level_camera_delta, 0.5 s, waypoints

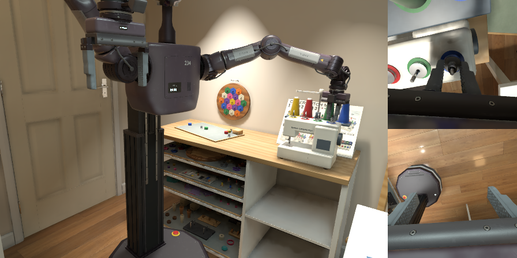R -158 50 570, 0 100 0, -69 0 -73, 110. L 670 250 1246, 0 100 0, 59 1 -80, 25. Base. Camera 1251, 1 25 97, 100 -3 0

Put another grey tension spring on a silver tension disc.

R500500500500500500500 L481463492500498500500 B500500500
